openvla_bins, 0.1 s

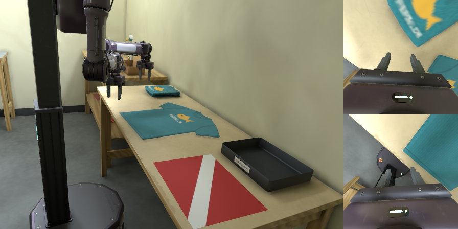R -322 -102 1406, -9 93 36, 95 19 -26, 55. L -192 -254 1773, -8 93 36, 95 18 -26, 55. Base. Camera 1346, 9 -93 -36

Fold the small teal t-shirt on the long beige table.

128 128 128 128 128 128 127 128 128 128 128 128 128 128 129 132 122
